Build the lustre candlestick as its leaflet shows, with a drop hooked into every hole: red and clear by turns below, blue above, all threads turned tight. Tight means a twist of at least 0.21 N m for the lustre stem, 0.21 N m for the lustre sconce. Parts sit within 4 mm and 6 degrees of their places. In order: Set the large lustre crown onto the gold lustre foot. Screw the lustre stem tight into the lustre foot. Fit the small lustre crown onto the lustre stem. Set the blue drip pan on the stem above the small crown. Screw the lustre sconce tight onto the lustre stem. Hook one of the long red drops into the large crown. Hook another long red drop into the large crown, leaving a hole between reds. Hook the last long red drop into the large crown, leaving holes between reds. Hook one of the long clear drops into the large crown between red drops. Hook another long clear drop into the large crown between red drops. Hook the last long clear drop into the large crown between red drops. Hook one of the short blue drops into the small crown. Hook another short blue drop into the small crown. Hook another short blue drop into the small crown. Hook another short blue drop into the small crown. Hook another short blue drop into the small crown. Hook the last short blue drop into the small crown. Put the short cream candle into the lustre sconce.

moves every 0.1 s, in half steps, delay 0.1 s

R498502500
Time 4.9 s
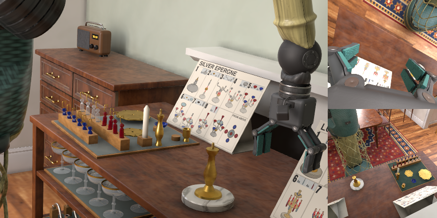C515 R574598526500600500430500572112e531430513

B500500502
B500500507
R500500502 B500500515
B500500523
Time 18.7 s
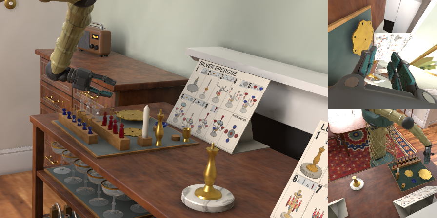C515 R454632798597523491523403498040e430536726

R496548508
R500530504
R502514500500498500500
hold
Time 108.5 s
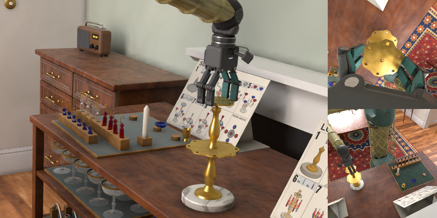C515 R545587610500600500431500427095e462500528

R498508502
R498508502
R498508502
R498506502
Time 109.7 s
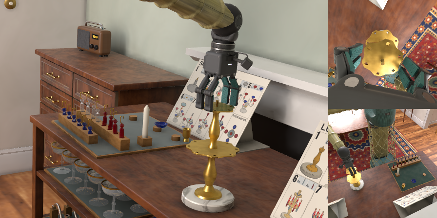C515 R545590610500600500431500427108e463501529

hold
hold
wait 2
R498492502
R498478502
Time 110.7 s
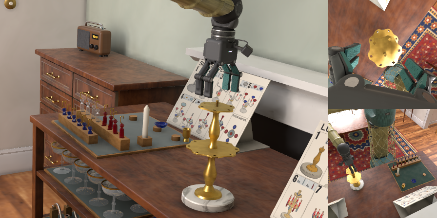C515 R544580615500600500433500426108e463498529

R484482579500492500500
R478508593500492500500
R477530599500492500500
R477538601500490500500
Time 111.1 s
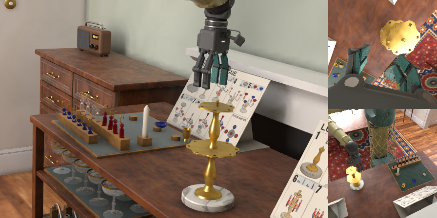C515 R540580634500600500437500422074e469495541

R477542601500490500500
R477544601500490500500
R477544601502490500500e532510575
R477544601502492500500e530512577
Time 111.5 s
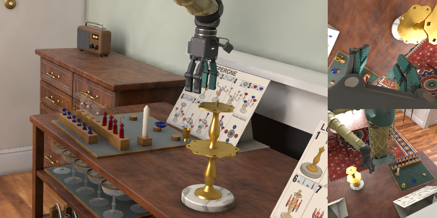C515 R535589656500600499443499418074e477496558

R477546599502492500500e528512581
R479544601502490498500e524510581
R477544601500490498500e522514585
R477544599500490500500
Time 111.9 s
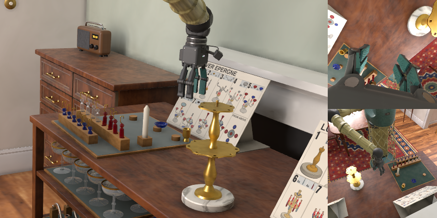C515 R530599678500600499449499414074e483499577

R479544599502490500500
R477544599502492500500
R477544599502492498500
R479544601502490498500
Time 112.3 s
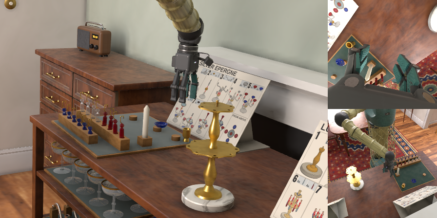C515 R526608700500600500455499411074e486504597

R477544601500490500500
R477544601500490500500
R479544599502490498500
R479546599502492498500
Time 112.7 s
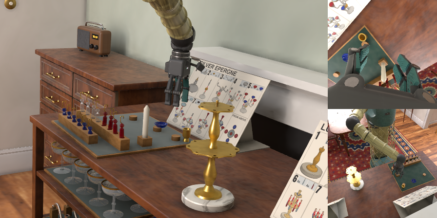C515 R521618722499600499462499407074e485512619

R479544599502492498500
R479544599502490498500
R479544599500490498500
R478546597500490498500
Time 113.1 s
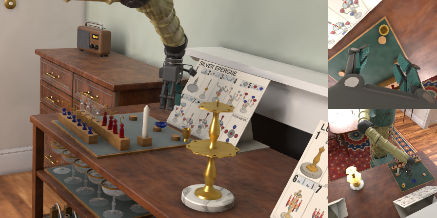C515 R517627744499600499469499405074e481521641

R480550591502492498500
R484554579502494498500
R489552559502494498500
R492548540
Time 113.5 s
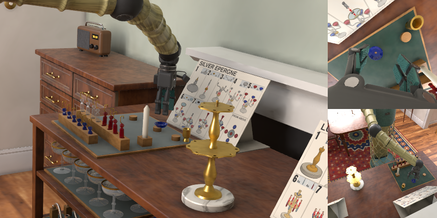C515 R513638761499600500474499403074e473533659

R497536522500498498500
R500524508
R502512502
R500504500502500500500
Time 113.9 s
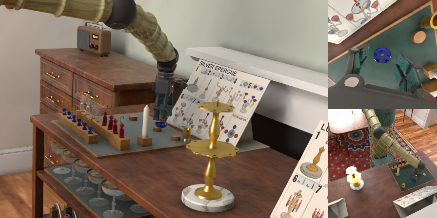C515 R512644764500600499475499403074e470538664

hold
hold
hold
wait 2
R502502498
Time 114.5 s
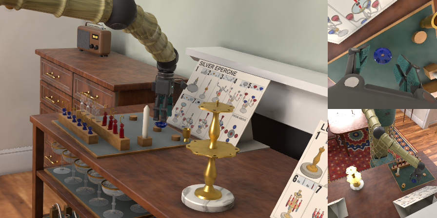C515 R512644764500600500475500403074e470538663

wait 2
R500502500
hold
R500504500
R496520500
R492536502
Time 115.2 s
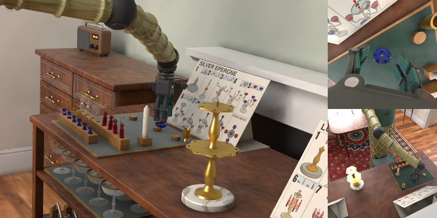C515 R512644764500600500475500403074e470539663

R492540502
R496532500
R500518500
hold
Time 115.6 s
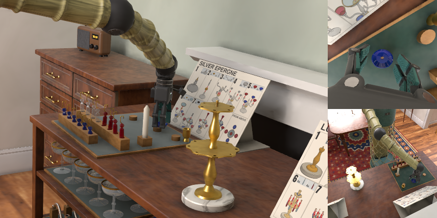C515 R511651764500600500475500403074e468543665

hold
R500502500500500500475
hold
hold
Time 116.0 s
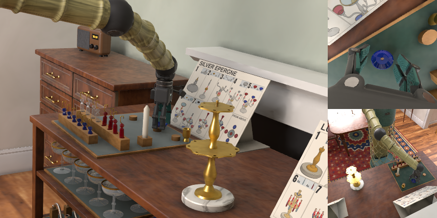C515 R511652764500600500475500403069e468544665

hold
hold
hold
R500494498
R500482494
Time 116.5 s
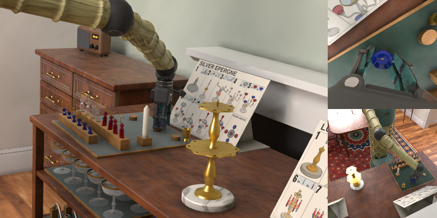C515 R511651764500600500475500403051e468543664

R503462482
R507448468
R512440447
R513440429
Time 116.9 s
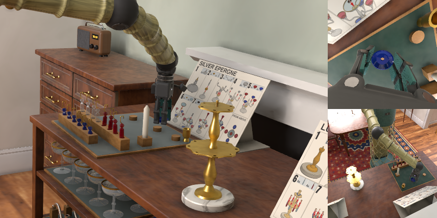C515 R512642759500600500475500403051e475533655

R516442413
R518448405
R517452401
R517454399
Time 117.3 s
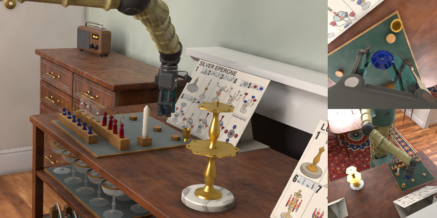C515 R516630740501600501475501403051e483520634

R519454399e521456399
R519456399e515460397
R519456399e509456399
R517454401e506460404
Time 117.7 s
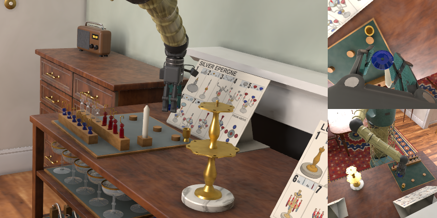C515 R519620718500600501475501403051e486511612

R517454401
R517454399498502500500
R519454399
R517454401
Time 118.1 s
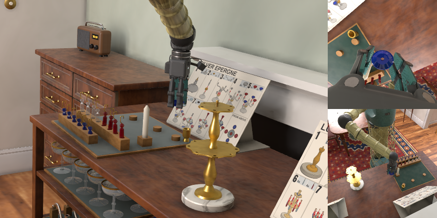C515 R523610696501600500474501403051e485504590

R517454401
R517454399
R519456399
R519454401e474486407
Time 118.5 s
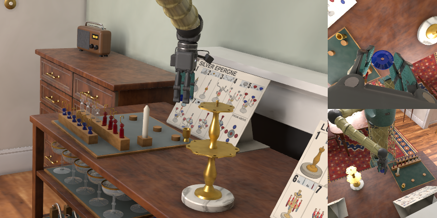C515 R527600674501600500474500403051e481498570

R519454401
R517456401
R517454401
R517454401
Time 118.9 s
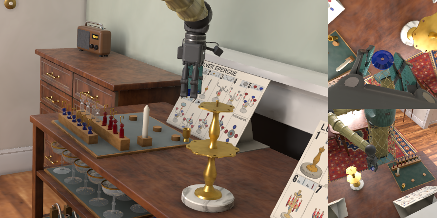C515 R531590653500600500474500403051e474496550

R517458399
R519462399
R519470401
R518478405
